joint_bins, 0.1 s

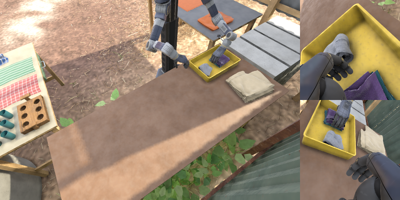R joints 55 51 -41 79 73 -105 -65, 484 -315 1032, 0 0 -100, 33 94 0, 47, tips 15 16 124, 21 78 126, 3 78 126, -13 79 122, -28 80 110. L joints 37 38 -63 72 64 -79 -69, 476 115 854, 0 7 -100, -4 100 7, 56, tips 14 -11 124, 21 -82 125, 4 -82 125, -13 -82 122, -28 -85 110. Torso joints 668. Base. Camera 1168 -921 1959, -50 21 -84, 52 85 -9

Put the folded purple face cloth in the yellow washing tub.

128 128 128 128 128 128 128 125 128 128 128 128 128 128 128 128 128 128 128 128 128 128 128 128 129 129 130 128 126 130 149 128 128 128 128 128 128 128 128 128 128 128 128 128 128 128 128 128 128 128
